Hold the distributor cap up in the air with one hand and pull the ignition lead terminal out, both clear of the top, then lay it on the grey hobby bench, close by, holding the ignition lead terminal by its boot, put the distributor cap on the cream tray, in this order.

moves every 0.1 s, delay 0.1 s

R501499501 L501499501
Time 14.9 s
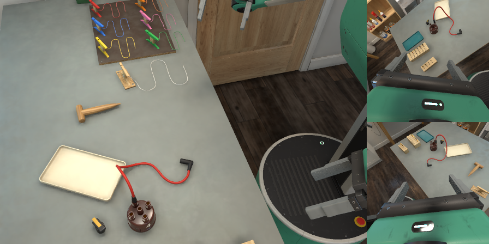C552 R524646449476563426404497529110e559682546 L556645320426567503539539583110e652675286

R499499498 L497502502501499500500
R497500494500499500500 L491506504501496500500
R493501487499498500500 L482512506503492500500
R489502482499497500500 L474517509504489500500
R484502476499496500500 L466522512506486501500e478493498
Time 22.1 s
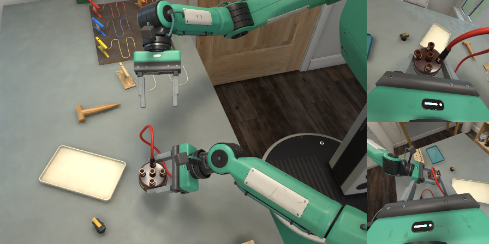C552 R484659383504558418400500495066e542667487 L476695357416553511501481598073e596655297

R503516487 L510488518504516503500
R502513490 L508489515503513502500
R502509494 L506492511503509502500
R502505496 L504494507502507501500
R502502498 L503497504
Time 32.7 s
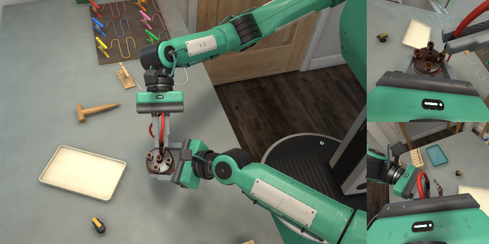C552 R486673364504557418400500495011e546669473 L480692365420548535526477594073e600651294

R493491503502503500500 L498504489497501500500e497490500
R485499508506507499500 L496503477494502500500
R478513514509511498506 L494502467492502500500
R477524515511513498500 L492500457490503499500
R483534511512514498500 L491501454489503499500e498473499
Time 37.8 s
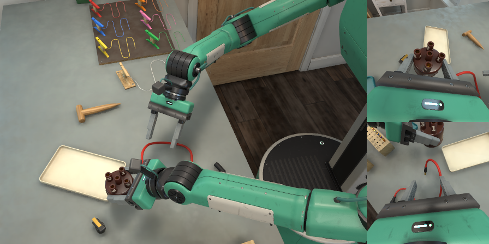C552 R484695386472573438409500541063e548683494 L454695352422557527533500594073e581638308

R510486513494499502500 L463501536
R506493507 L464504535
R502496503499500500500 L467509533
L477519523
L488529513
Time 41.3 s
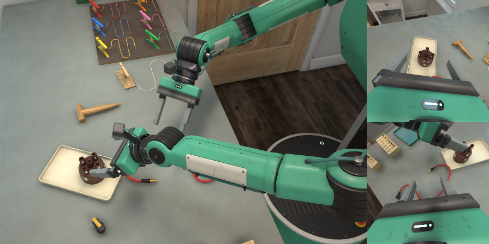C552 R488689391470567432409500541066e550687502 L446687368422556527533500595108e572632318

L503496501
hold
hold
hold
hold
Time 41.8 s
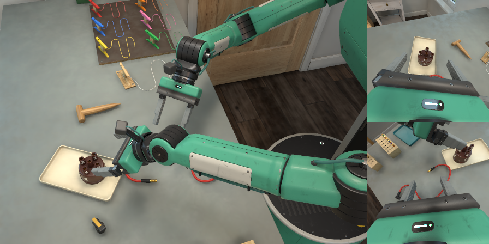C552 R488690391470567432409500541066e550687502 L448685367422557527533500594108e573631317

hold
hold
hold
hold
hold
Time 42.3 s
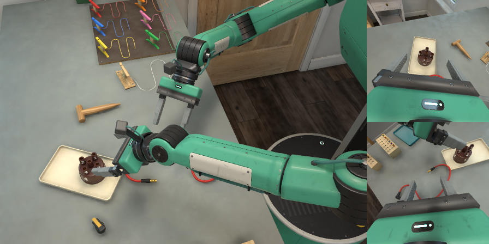C552 R488689391470567432409500541066e550687502 L448685367422557527533500594108e573631317

done
